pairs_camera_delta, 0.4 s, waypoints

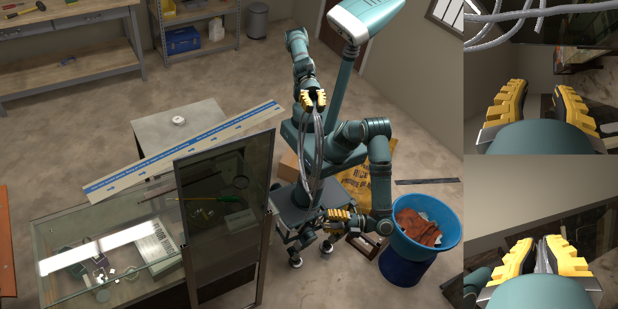R 271 -153 1231, 7 79 -61, -100 3 -6, 11. L 345 240 1360, -100 -7 3, -3 79 61, 40. Camera 1498, 2 -68 -74

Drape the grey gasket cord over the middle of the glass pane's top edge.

R: position x=-39 y=+78 z=-47 rotation rx=-3.5 ry=+3.4 rz=+3.9 grip=-1 | L: position x=+0 y=-1 z=+0 rotation rx=+0.0 ry=+0.2 rz=+0.1 grip=-1
